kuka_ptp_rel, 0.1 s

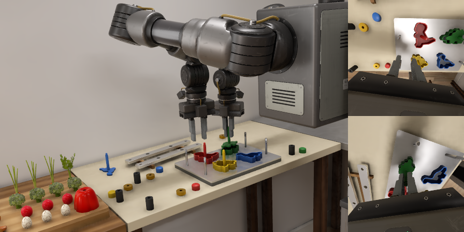R joints 99 -2 -118 94 -61 7 66, 481 -12 930, 0 0 -100, -87 -50 0, 9. L joints 104 22 -116 122 -66 0 -4, 430 161 971, 0 0 -100, -21 -98 0, 28. Torso joints 791. Base. Camera -558 850 1347, 83 -50 -24, -53 -84 -8

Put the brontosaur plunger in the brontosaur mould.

R: PTP_REL {A1 -0.06, A2 -0.09, A3 -0.02, A4 -0.24, A5 -0.02, A6 0.21, A7 -0.12}
R: GRIP(6.1)
L: PTP_REL {A1 -0.24, A2 2.60, A3 -0.73, A4 -4.17, A5 -0.02, A6 1.11, A7 -2.82}
